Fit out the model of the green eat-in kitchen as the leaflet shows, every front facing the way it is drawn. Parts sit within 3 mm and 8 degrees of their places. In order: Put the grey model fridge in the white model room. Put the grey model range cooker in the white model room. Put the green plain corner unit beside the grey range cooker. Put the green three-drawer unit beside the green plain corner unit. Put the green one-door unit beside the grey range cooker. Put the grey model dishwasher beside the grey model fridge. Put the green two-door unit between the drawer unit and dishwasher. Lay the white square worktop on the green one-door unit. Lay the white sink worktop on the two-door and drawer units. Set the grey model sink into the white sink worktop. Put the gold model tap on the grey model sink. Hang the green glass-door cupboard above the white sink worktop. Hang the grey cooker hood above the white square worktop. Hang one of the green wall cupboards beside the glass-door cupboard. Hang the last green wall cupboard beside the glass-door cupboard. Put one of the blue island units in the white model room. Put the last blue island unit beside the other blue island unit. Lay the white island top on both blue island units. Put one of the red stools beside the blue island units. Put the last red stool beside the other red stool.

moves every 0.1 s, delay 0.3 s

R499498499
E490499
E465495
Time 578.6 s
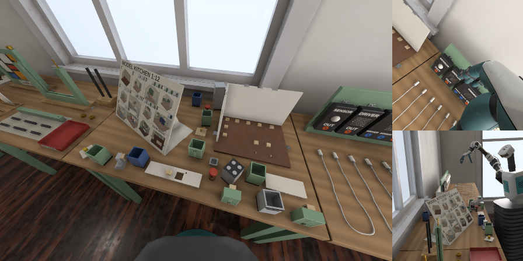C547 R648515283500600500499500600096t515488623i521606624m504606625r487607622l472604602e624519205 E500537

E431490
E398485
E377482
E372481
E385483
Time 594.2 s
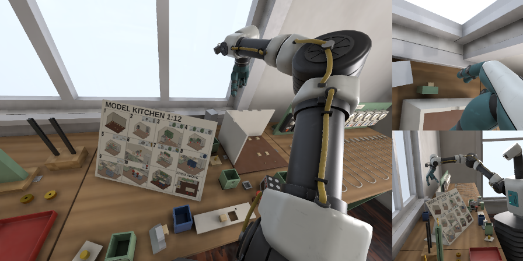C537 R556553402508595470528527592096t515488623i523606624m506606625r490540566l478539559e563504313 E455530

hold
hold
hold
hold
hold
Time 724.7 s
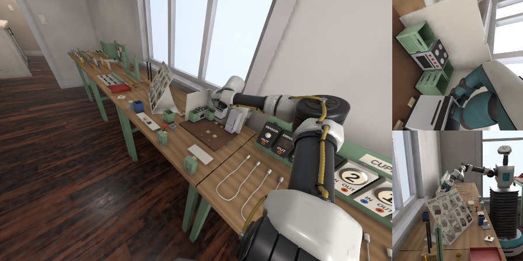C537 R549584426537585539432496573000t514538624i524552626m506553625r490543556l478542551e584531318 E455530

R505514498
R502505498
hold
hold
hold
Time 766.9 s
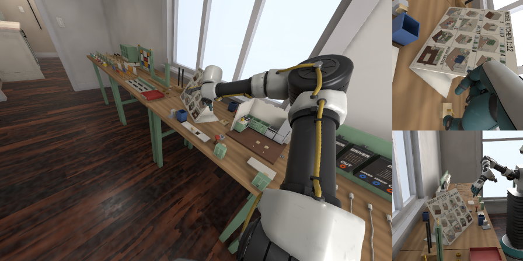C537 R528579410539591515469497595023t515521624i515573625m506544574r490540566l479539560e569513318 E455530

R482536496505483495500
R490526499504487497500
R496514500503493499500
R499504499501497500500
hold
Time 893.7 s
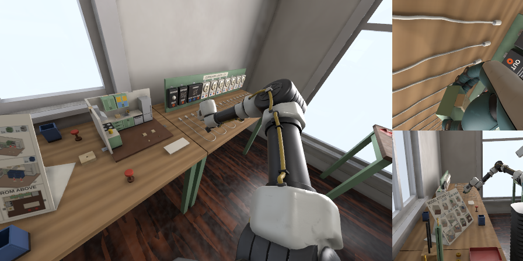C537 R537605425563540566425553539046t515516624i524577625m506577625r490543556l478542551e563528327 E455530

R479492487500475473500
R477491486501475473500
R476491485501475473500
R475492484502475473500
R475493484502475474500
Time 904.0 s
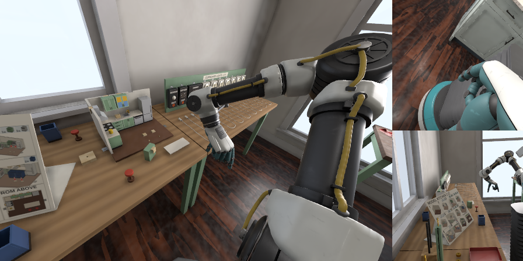C537 R536592332500600500568500427068t515491624i517603624m505545587r490540566l479539559e573504310 E455530

hold
B502499506
B505496518
B509491533
B513488547
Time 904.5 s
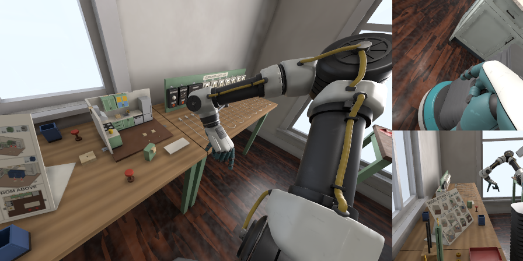C537 R536592332500600500568500427072t515488623i515606623m506543575r490540566l479539559e573504310 E455530

B517485559
B520483569
B522482575
B523482577
B522483575
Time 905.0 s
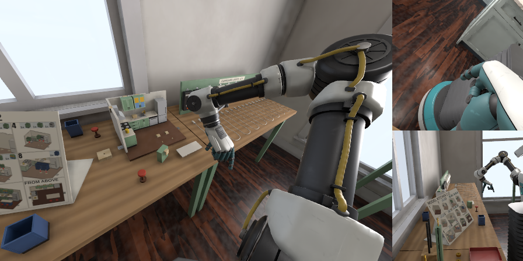C537 R536592332500600500568500427072t515488623i515606623m506543575r490540566l479539559e572504310 E455530

B520483571
B518485562
B515488552
B511491538
B506494524
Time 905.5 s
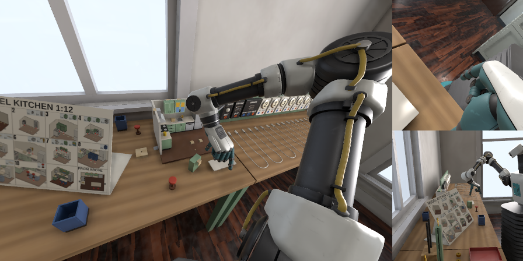C537 R536592332500600500568499427072t515488623i515606623m506543575r490540566l479539559e572503309 E455530

hold
hold
hold
hold
hold
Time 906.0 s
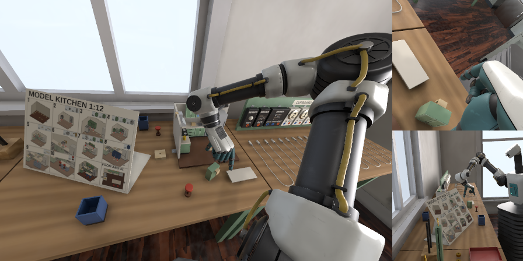C538 R537591331500600500568499427072t515488623i515606623m506543575r490540566l479539559e574504309 E455530

hold
hold
R499504498t500513501i500485502
R498511498t500517501i500481502
R498514498t500514501i500485501
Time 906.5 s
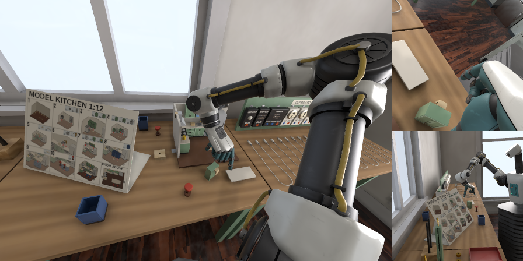C537 R536592332500600500568500427072t515488623i515606623m506543575r490540566l479539559e573504310 E455530

R498511499t500513500i500488500
R499506499t500508500i500494500m500500499r500500499
Rt501521498i501481498m500500497r500500498l500500498
Rt500506500i500494500m500500499r499500500l500501500
Rt500498500i500503500m500500501r500500501l500500501
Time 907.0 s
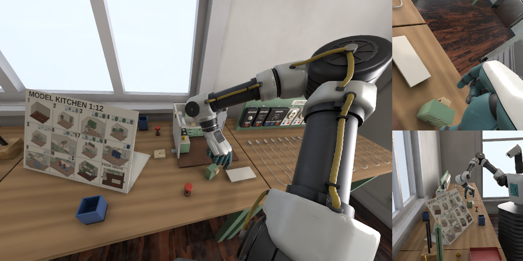C537 R536596332500600500568500427043t515506625i515585625m506543575r490540566l479539559e571505312 E455530

hold
hold
R499508498
R499517498
R499522498
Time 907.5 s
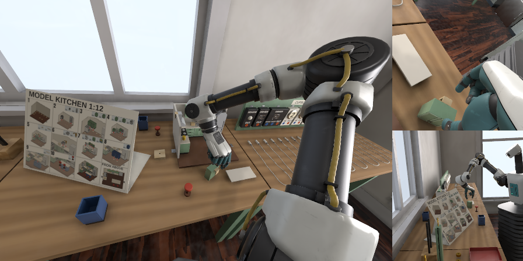C537 R536597332500600500568500427032t515514624i515579625m506543574r490540566l479539560e571505312 E455530

R499520498
R500516498
R500512498
hold
hold
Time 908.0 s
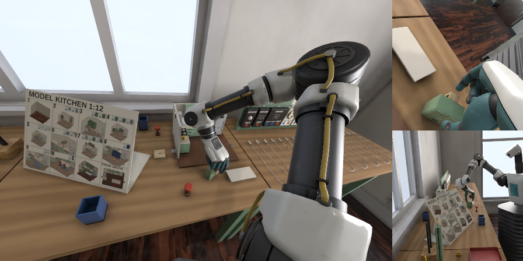C537 R536605332500600500568499427034t515513624i515581625m506543574r490540566l479539560e568508315 E455530

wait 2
R500499499
Rt500505500i500495500
hold
Rt500505500i500495500
Rt500504500i500496500
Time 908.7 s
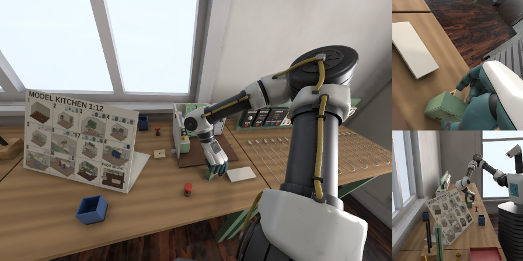C537 R536608332500600500568500427034t515513624i515581625m506543574r490540566l479539560e568509317 E455530

Rt500504500i500496500
Rt500504500i500496500
Rt500504500i500496500
Rt499500500i500499500
Rt500505499i500494499m500500499r500500499l500500499
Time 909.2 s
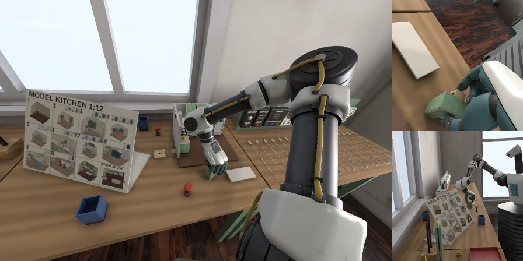C537 R536609332500600500568500427023t515520624i516573625m506543574r490540566l479539560e568510317 E455530

Rt501511498i501489498m500500497r500500497l501500497
Rt501514497i501486497
Rm500500497r500500497l501501497
R499494499t501515497i501486497m500500497r500500497l501500497
R499486499t501514497i502486497m500500497r500500497l500500498
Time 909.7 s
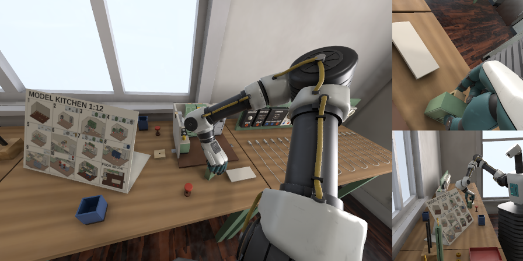C537 R536609332500600500568500427020t515522624i515571625m506543572r490540564l479539558e568510317 E455530

R499478499m500500497r500500497l500500498
R500475498
R500479498m500500497r500501497l500501498
R500487499
Rm500500497l500501498
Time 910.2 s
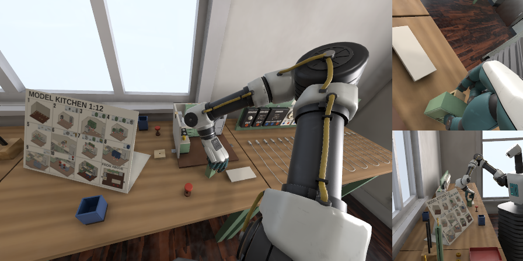C537 R536603332500600500568500427020t515522624i515571625m506544567r491540560l479539554e569508315 E455530

Rm500501498r499501499
hold
R500497500500501500500
R500491507500509500500m500501499r500501499l500501499
R500483516500517500500
R500473520500526500500
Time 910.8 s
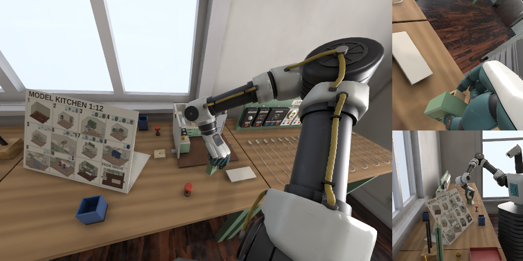C537 R536599332500600500568500427020t515522624i515571625m506544563r490541557l479541551e570506313 E455530

R501465519500532500500
R502460516501536500500
R503458513501536500500
R503459510500536500500
R502459509500536500500
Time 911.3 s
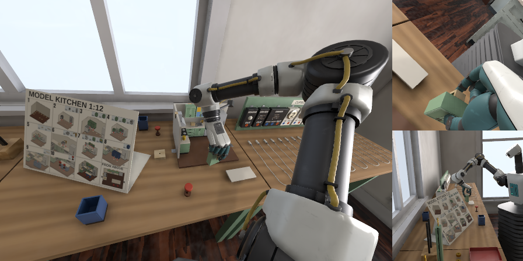C537 R536591339500600499543499410021t515522624i515571625m506545563r490542556l478542551e573507312 E455530

R502461509500536500500
R502462510500536500500
R502465511500537500500
R502466512500537500500
R502469514500537500500
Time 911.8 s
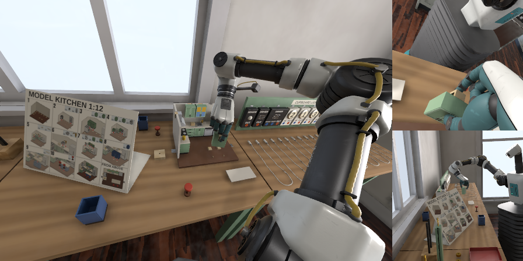C537 R537572345500600500483500401021t515522624i515571625m506545563r490542556l478542551e584512308 E455530

R502472516500537500500
R501475519500536500500
R501478521501536500500
R501481523501537500500
R501484525501537500500
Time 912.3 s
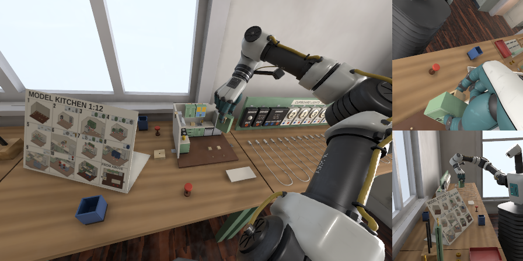C537 R538557352500600500430500429021t515522624i515571625m506545563r490542556l478542551e592518305 E455530

R501488528500536500500
R500490530500536500500
R499494532500536500500
R499496533501537500500
R499500535501537499500
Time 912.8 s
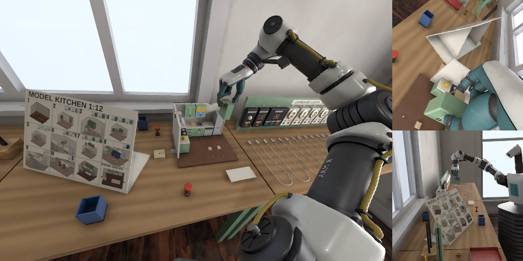C537 R538549364500600500402500482021t515522624i515571625m506545563r490542556l478542551e596522304 E455530

R499503537501536500500
R498506538501536499500
R498508538501536500500
R497511537501537499500
R497514536501537500500
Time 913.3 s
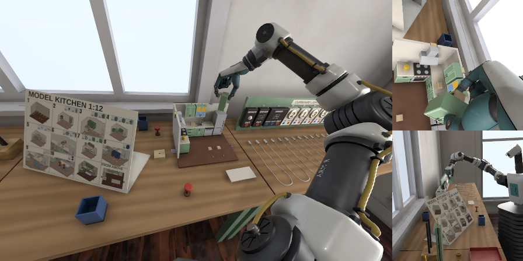C537 R538549381500600500409500542021t515522624i516571625m506545563r490542556l478542551e595523305 E455530

R495517532501535499500
R494518527501533499500
R493520518501527499500
R493521510501521500500
R493522504500512500500
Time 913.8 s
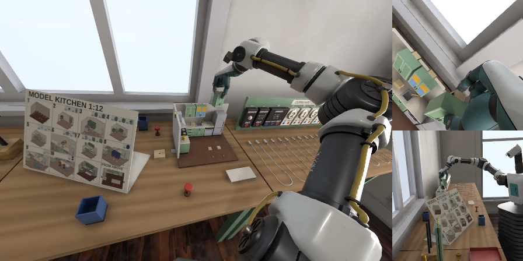C537 R536555400500600500449500586021t515522624i515571625m506545563r490542556l478542551e588517308 E455530

R493521501
R495513499
R498505498501500500500
R500499498
hold
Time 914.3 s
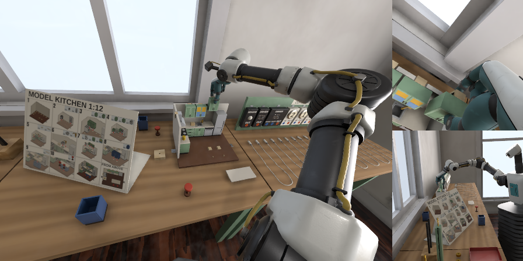C537 R533566406501600500477501597021t515522624i516571625m506545563r490542556l478542551e583516312 E455530

hold
hold
hold
R500498497
hold
hold
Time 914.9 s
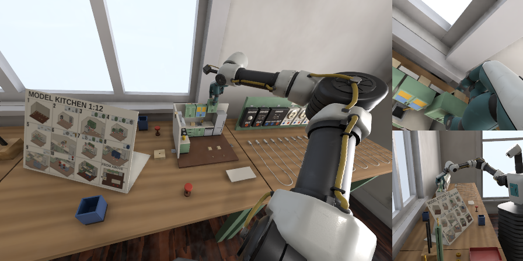C537 R533567406501600500477500597021t515522624i516571625m506545563r490542556l478542551e583518313 E455530

hold
R500499502
R499501505501500500500
R499504504
R500506501
R501507498
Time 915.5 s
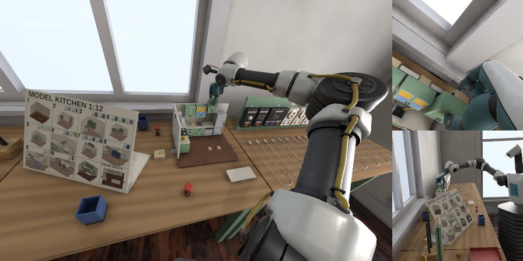C537 R532568406501600500477500597021t515522624i516571625m506545563r490542556l478542551e583518313 E455530

R500508498
R500508498
R500508498
R500508498
R500508498
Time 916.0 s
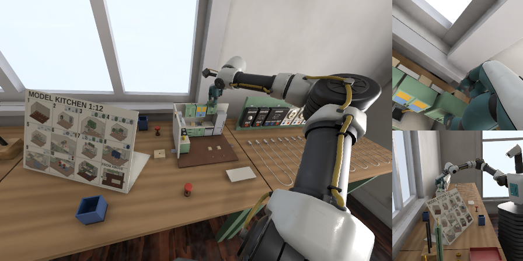C537 R532571407501600501477499597021t515522624i516571625m506545563r490542556l478542551e583519314 E455530

hold
hold
hold
hold
R500499498t501507499i501493499
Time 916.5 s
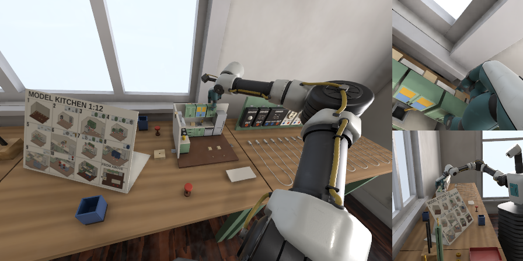C537 R532576407501600501477499597021t515522624i516571625m506545563r490542556l478542551e584522315 E455530

Rt500501500i500500501
Rt500498500i500502500
Rt500496500i500504500
Rt500494500i500506499m500499503r500499502l500499501
Rt500494500m500499506r500497503l501498505
Rt500497500m500500506r500499506l500499504
Rm500500506r500500504l501498504
R500494498m500499505r500500503l500499504
R500488499m500499504r500500502l501499504
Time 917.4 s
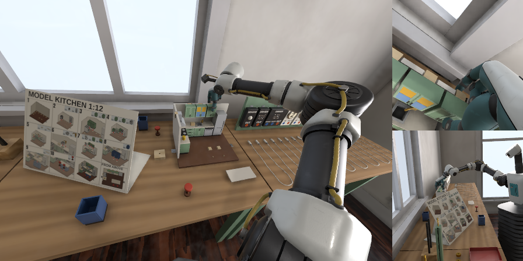C537 R532576407501600501477499597030t515516624i515578625m506544566r490541558l478540552e584523315 E455530

R498481498500501501500r500500502l500500503
R495477498501501502500r500500502
R487477499501502503500m500500501r500500502
R478479504502503504500r500500502
R472483507502504504500
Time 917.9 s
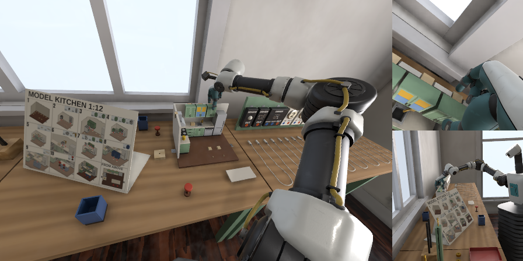C537 R532573407501600501478499597031t515515624i515579625m506543573r490540564l479539559e583520314 E455530

R472485508502503504500
R479488505501502503500
hold
R498496499
hold
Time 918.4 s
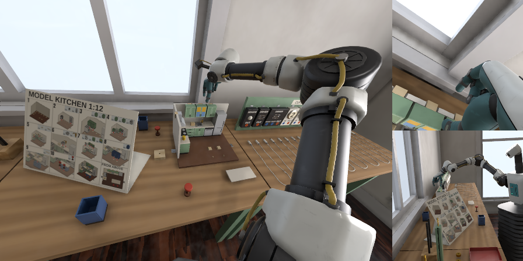C537 R522564410495600503482496598031t515515624i515579625m506543574r490540566l478539559e571507314 E455530

R500498498
hold
Rt500497501i500504501m500500504
Rt500489502i503512502m499505523
Rt500480500i505521500m499528543
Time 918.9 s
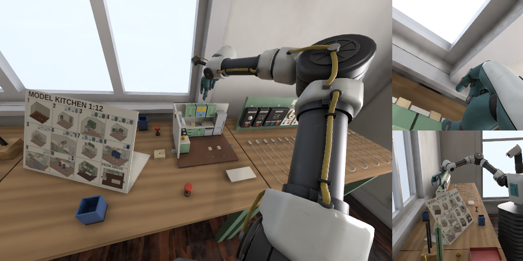C537 R519562411493600504483495598031t515515624i515579625m506543574r490540566l478539559e567505313 E455530

Rt500478498i506520498m500552542
Rt500484497i506513497m501554524
Rm501533506
Rm501515500
Ri500501500
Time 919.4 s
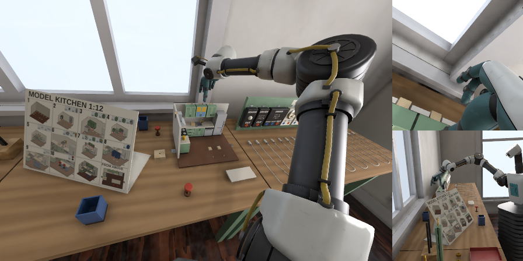C537 R519563411494600504483495598075t515495625i520600626m505570619r490540566l478539559e567505313 E455530

B500500501
B502503510
B504509527
B507515546
B508519558
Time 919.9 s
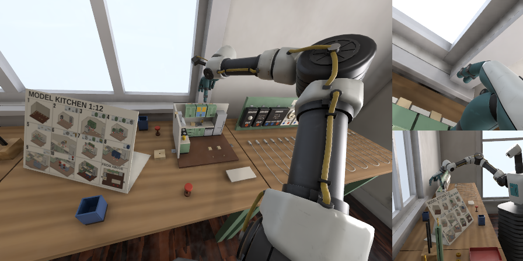C537 R519563411493600504483495598096t515488623i524606624m506606625r490540566l478539559e567505313 E455530

B509520563
B509519560
B507516550
B505511534
B502505515
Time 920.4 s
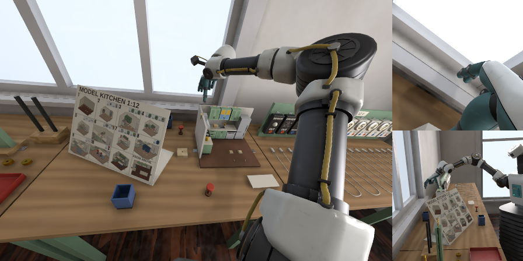C537 R519563410494600504483495598096t515488623i524606624m506606625r490540566l478539559e567505313 E455530

hold
hold
hold
hold
hold
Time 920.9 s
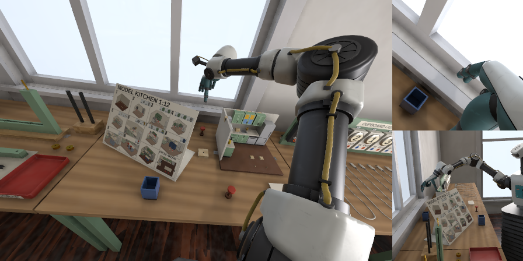C537 R520562411494600504483495598096t515488623i524606624m506606625r490540566l478539559e569505314 E455530

hold
hold
R500500498t500501500i500499500m500498500
R496510500501501501500t500512501i500484501m500488500
R490522501501502503500t500516501i500484501m500488500
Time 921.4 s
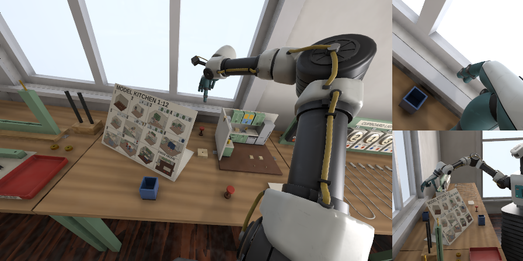C537 R519562411494600504483495598096t515488623i524606624m506606625r490540566l478539559e567505313 E455530

R486534504502504505500t500515501i500486500m500488500
R483541506503506507500t500513500i500487500m500488500
R483543505504506507500t500514500i500487500m500488500
R484541504504506507500t500513500i500487500m500488500
R486536501504505507500t500511500i500488500m500488500
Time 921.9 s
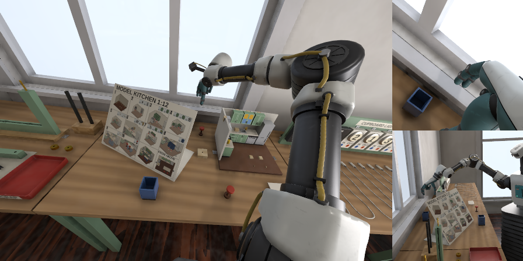C537 R516570412490599505486494599073t515503624i524589625m506593625r490540566l478539559e567508316 E455530

R488531499503504506500t500509500i500488500m500488500
R490524498502503504500t500509500i500496500m500488500
R493518498t500509500i500495500m500493500
R496509498501501501500t500503500m500495500
Rt500504500m500497500
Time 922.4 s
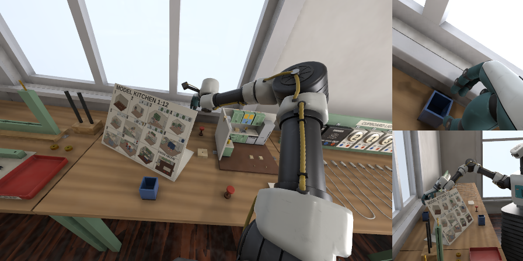C537 R508590414481597512496487599034t515521624i524568625m506573625r490540566l478539559e566518322 E455530

Rt501507498i500497499m500495499r500500499l501500499
Rt500502500i500499500m500499500r499500500l501500500
Rt500506498i500496499m500497499r500500499l500500499
Rt499498501i500501501m500501501r500500501l500500501
hold
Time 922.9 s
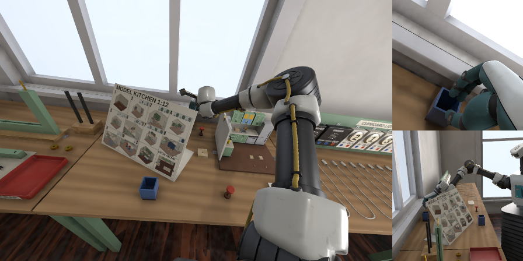C537 R506595414479597513498486599017t515531624i524563625m506563625r490540566l479539559e565520324 E455530

R500498499
hold
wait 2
R500507499
R500516499
R500522499
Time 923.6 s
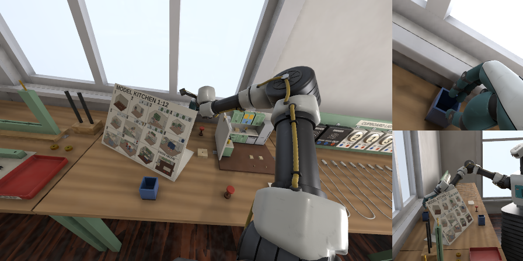C537 R506595414479597513498486599018t515531625i524563626m506563626r490540566l479539560e565520324 E455530

R499520498
R500516498
R500511498
R500505498
hold
